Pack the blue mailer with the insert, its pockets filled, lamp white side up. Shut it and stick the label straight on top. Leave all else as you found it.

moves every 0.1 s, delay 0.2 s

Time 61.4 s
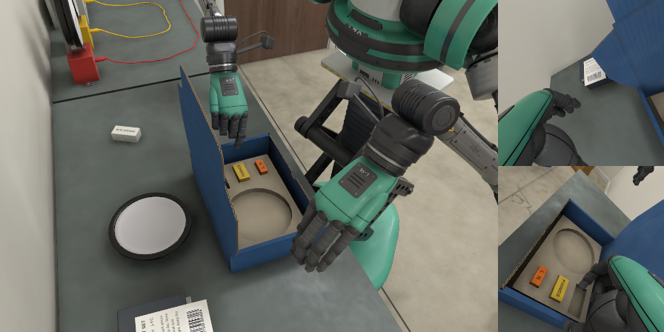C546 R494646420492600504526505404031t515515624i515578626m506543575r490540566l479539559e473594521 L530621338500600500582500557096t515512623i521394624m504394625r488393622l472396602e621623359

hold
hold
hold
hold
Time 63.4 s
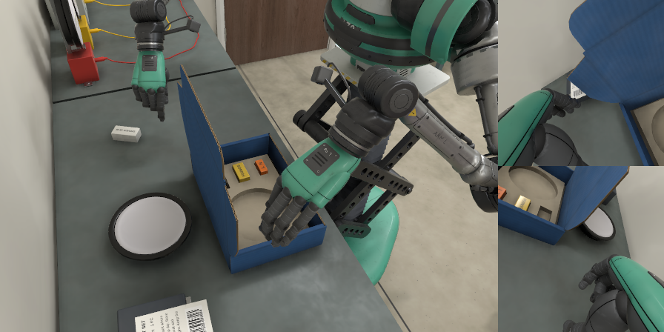C546 R449650445502600506500506400031t515515624i515578626m506543575r490540566l479539559e479593543 L523621345500600499585500552096t515512623i521394624m504394625r488393622l472396602e612623361

R454505498497509501500
R466504499498507502500
R482502499499505502500
hold
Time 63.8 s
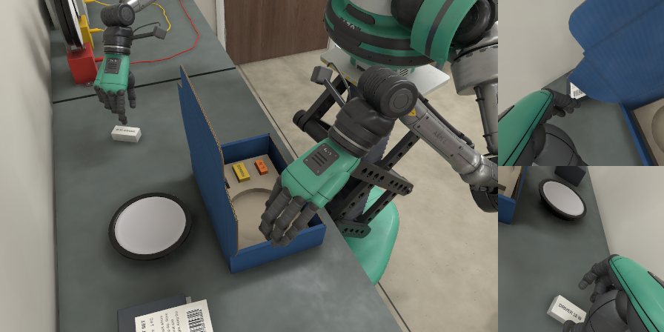C546 R428653444501600501487501401031t515515624i515578626m506543575r490540566l479539559e477596536 L523621345500600499585500552096t515512623i521394624m504394625r488393622l472396602e612623361

hold
hold
R500508500e500499500
R500517499
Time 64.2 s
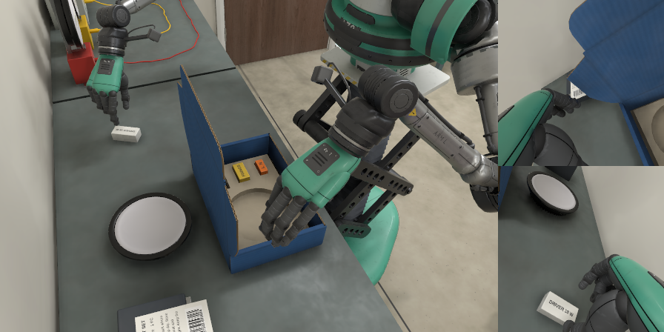C546 R425653444500600500484500401031t515515624i515578626m506543575r490540566l479539559e477597534 L523621345500600499585500552096t515512623i521394624m504394625r488393622l472396602e612623361

R501524499500499500500
R501527499t500503500i500497500
R500524500t500509500i500491500
R500519500t500512500i500488500
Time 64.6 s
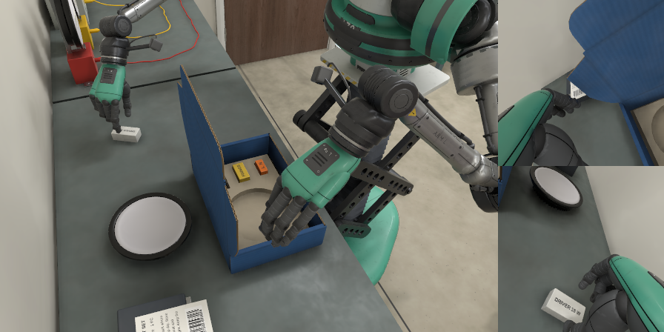C546 R425660444500600500485500401031t515515624i515578626m506543575r490540566l479539559e477598533 L523621345500600499585500552096t515512623i521394624m504394625r488393622l472396602e612623361

R501511500t500511500i500489500
R500504500t500503499i500495499m500500499r500500499
Rt501507498i501492497m500500497r500500497l500501498
Rt501512497i502487496l500500497
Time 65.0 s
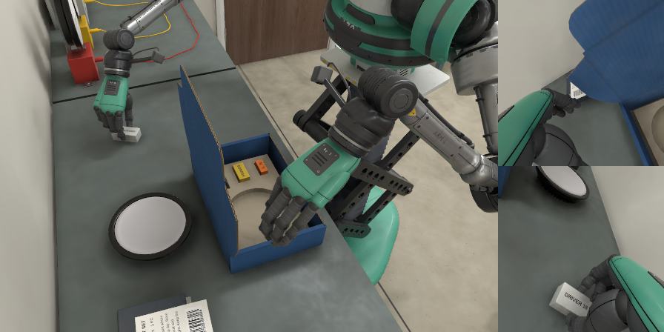C546 R425667443500600500485500401016t515525625i515568626m506543575r490540566l479539559e477602531 L523621345500600499585500552096t515512623i521394624m504394625r488393622l472396602e612623361

Rt501513497m500500497r500500497
Rt501514497i502487497m500500497r500500497l500500498
Rm500500497l501501498
Rm500500497r499500497l501501498
R501498500m500500497l500501498
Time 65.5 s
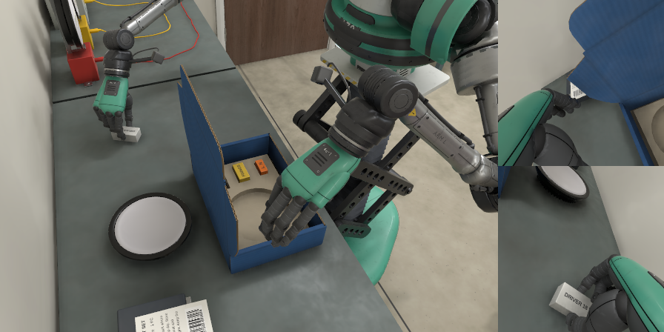C546 R425667444500600500485500401015t515525624i516567625m507544571r491540562l479539556e477602531 L523621345500600499585500552096t515512623i521394624m504394625r488393622l472396602e612623361

R502487500m500500497r500500497l500500498
R505473500500501500500
R515461502499504499500m500500497r500501497l500501498
R528459504499507498500e503479527
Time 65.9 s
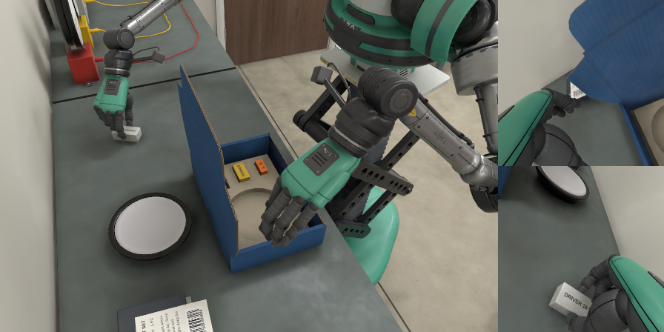C546 R425665444500600500485500401015t515525624i516567625m507544567r490540559l479540554e477601532 L523621345500600499585500552096t515512623i521394624m504394625r488393622l472396602e612623361

R541467506498509497500e507480533
R550479506498511496500m500501498r500501499l500501499
R555489505498513496500
R556494502498515497500
